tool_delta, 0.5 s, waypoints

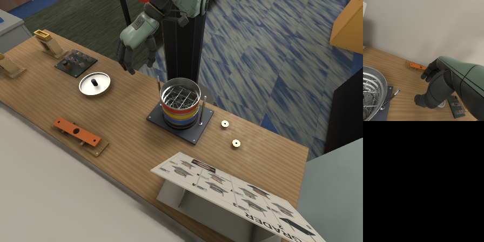R -149 428 476, -12 99 -8, -82 -14 -56, 52, tips 19 20 148, 27 91 150, 6 92 150, -16 93 145. Base. Camera 656, 0 87 50, 100 0 0

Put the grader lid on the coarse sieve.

R351597586509501483499t500500500i500500500m500500500 B500500500
